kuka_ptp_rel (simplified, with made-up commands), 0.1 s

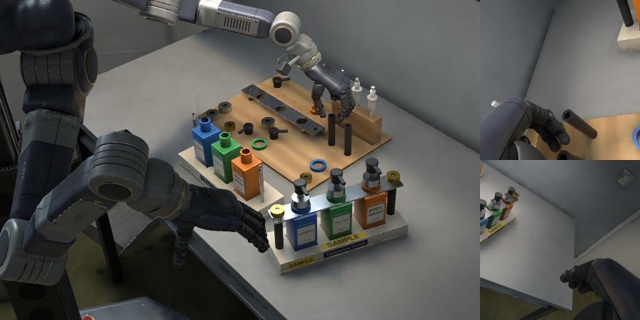R joints 107 57 -40 99 81 -108 -35, 271 -522 384, 0 0 -100, 98 20 0, 96, tips 15 -12 123, 21 106 124, 4 106 125, -13 107 122, -28 104 102. L joints 27 52 -73 52 57 -42 -12, 635 124 99, 0 1 -100, -85 53 0, 27, tips 15 -26 124, 23 -68 125, 7 -68 125, -10 -40 66, -21 -39 60. Torso joints 703. Base. Camera 212 -1287 1160, 10 77 -63, 98 -19 -7

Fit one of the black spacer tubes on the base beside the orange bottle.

L: PTP_REL {A1 -0.39, A2 -0.18, A3 0.14, A4 -0.82, A5 0.27, A6 0.36, A7 -0.43}
L: GRIP(21.3)
L: SET_thumb({thumb_x 0.0, thumb_y -4.1, thumb_z 0.0})
L: SET_index({index_x -0.2, index_y 4.6, index_z -0.1})
L: SET_middle({middle_x 0.0, middle_y 4.0, middle_z 0.0})
